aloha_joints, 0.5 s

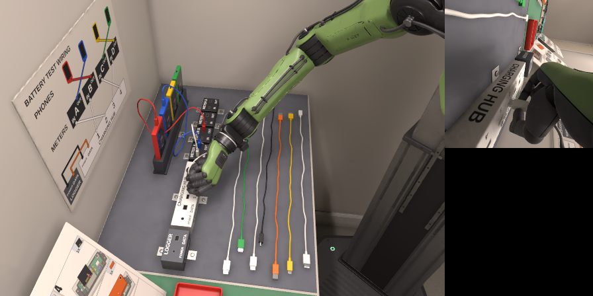R joints -25 45 85 8 -27, 424 -465 50, 69 -54 -49, 62 79 1, 3, tips 17 34 106, 19 59 107, 7 45 63, -10 43 55. Torso joints 819. Base. Camera 767 40 824, -47 -50 -73, -72 69 0
[-0.443, 0.788, 1.491, 0.144, -0.471, 0.03, 0.017, 0.034, 0.106, 0.019, 0.059, 0.107, 0.007, 0.045, 0.063, -0.010, 0.043, 0.055, 0.819, 0.000, 0.000, 0.000]

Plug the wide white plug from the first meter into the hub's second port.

[-0.437, 0.780, 1.468, 0.161, -0.479, 0.01, 0.021, 0.053, 0.095, 0.022, 0.040, 0.095, 0.007, 0.045, 0.062, -0.010, 0.042, 0.056, 0.819, 0.000, 0.000, 0.000]
